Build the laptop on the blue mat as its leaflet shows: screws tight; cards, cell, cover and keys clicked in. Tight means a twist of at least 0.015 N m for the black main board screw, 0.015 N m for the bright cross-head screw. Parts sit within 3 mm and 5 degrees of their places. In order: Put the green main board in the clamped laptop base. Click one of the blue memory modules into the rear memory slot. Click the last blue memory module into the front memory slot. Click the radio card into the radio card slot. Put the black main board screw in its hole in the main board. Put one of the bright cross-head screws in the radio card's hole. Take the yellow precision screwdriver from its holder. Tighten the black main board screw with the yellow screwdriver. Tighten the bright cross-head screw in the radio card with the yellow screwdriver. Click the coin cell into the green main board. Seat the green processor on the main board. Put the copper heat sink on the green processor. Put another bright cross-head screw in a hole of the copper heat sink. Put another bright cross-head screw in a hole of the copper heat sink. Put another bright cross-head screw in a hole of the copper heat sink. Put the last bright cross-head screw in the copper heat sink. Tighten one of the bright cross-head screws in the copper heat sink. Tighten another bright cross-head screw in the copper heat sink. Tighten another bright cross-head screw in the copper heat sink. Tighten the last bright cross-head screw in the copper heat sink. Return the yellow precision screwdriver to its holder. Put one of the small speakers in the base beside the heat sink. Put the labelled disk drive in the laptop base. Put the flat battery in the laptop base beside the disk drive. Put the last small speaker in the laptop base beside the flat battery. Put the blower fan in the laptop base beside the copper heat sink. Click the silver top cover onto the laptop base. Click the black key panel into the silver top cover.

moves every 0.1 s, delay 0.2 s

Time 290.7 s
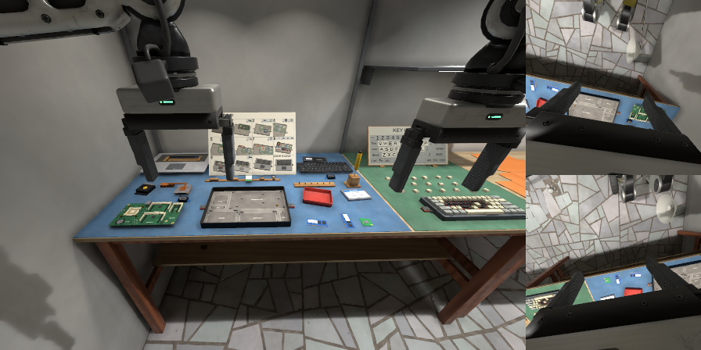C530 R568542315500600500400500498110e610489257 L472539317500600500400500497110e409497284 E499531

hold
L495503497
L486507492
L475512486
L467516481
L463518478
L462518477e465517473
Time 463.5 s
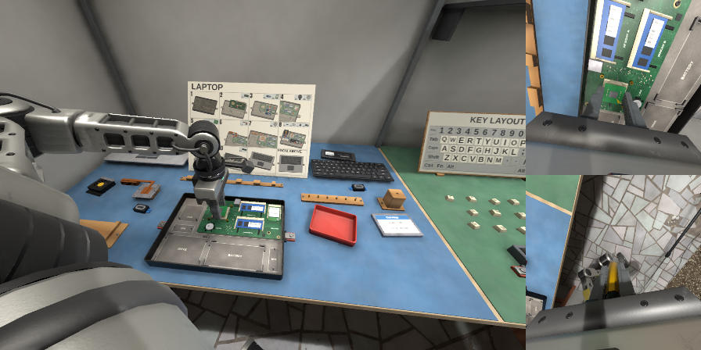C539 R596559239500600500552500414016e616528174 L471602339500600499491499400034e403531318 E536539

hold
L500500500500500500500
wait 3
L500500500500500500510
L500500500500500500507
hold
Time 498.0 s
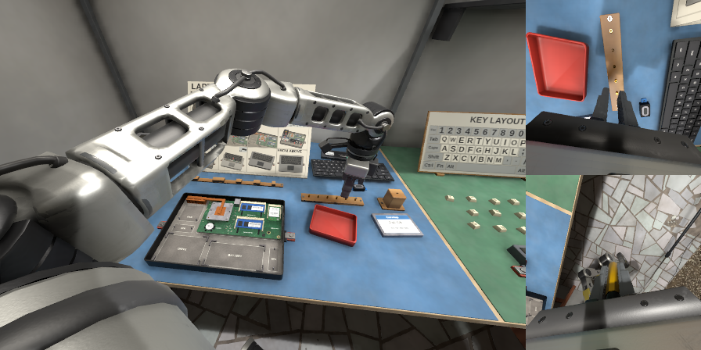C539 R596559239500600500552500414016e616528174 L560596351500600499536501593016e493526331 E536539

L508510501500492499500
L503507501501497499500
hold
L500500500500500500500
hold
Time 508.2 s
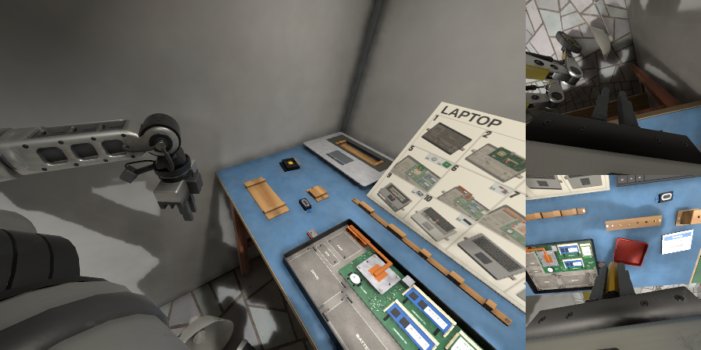C539 R595559247500600500559500419016e621528184 L455594330500600500503500600016e390536300 E531539

E348500
E351500
E365500
E389500
E421500
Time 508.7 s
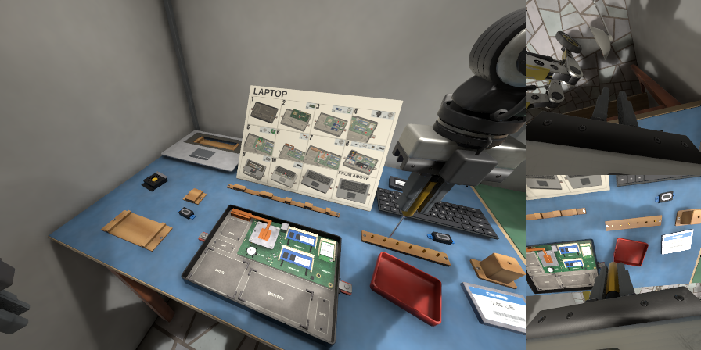C539 R561559305500600500597500478016e622528275 L402594276500600500437500577016e372536210 E490539

hold
hold
hold
hold
hold
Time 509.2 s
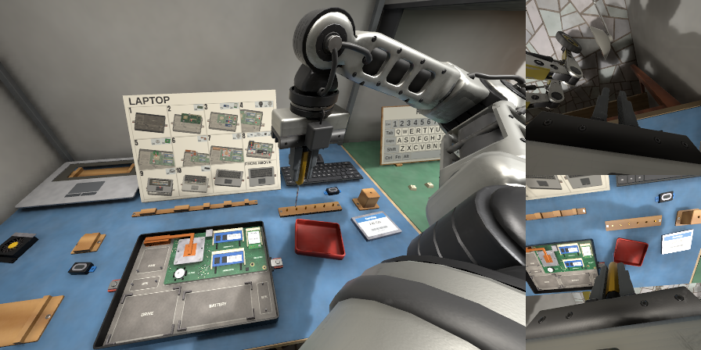C539 R519559325500600500596500527016e587528327 L392594224500600500408500538016e397536152 E462539

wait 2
R496497498500490500500 L503489502500502500500
R490496496500478500500 L506477505500505500500
R484500494500463500500 L510466510500509500500
R479505492500452500500 L515459514500512500500
R477508491500447500500 L517456516500513500500
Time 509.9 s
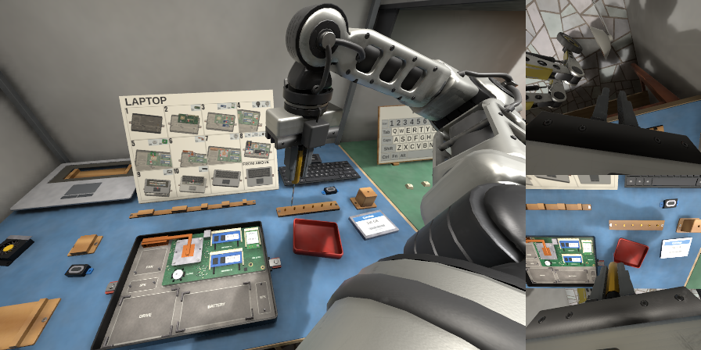C539 R515559324500600500591500542016e583528330 L393589224500600500408500540016e397535152 E461539

R477508491500446500500 L517456515500513500500
R477508491500446501500e476500510 L515461514500512500500
R477508491500446501500 L513468512500510500500
R477508491500445500500 L509477508500508499500
R477507491500445500500 L506485505499505499500
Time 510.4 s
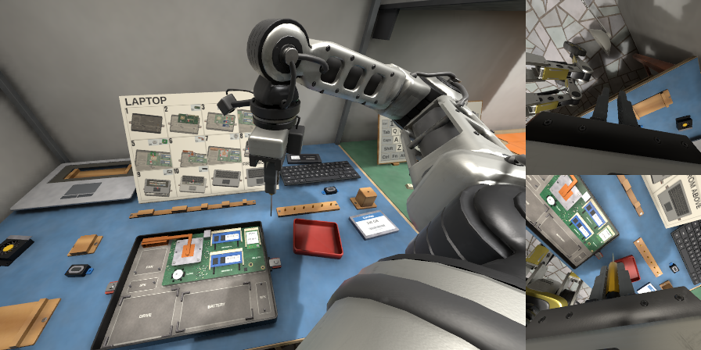C539 R503562320500600500516500599016e570529337 L402567231500600500420500560016e391525161 E461539

R477507491500446500500e474497506 L503493503500502500500
R477508491500446500500e476495505 Le501495500
R477507491500445501500e474501504 L500500500
R477508491499445500500e473506504
R477508492500446500500e474505503
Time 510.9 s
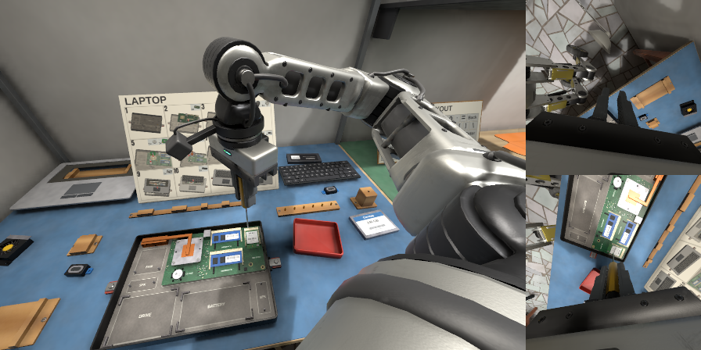C539 R491566315500600501424500565016e555529341 L405559234500600500425500566016e390520165 E461539

R477508491500446500500e475495501
R477508491500445500500e477496501
R477507491500445501500e474502499
R477508491500446500500e474507499
R478507491500447500500e475506498
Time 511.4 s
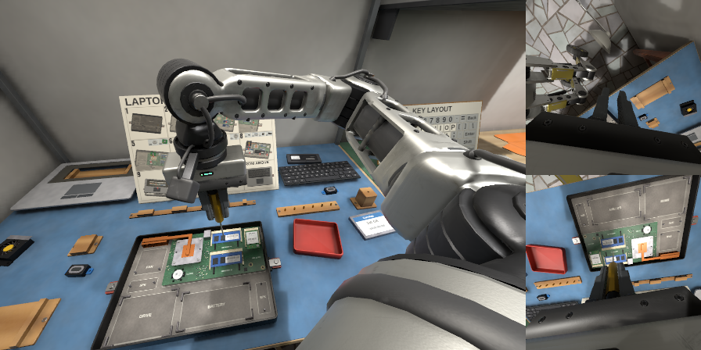C539 R478571310500600500405500468016e541530343 L405559234500600500425500566016e390520165 E461539

R480507492500452500500e477505497
R483506493500460500500
R488506496500472501500
R493505498500483501500
R497503499500492500500
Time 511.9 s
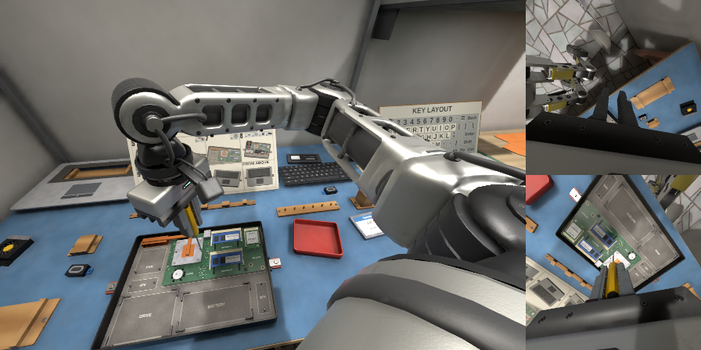C539 R467575305500600500467500406016e528533341 L405559234500600500425500566016e390520165 E461539

R499501499
hold
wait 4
R500499501
hold
hold
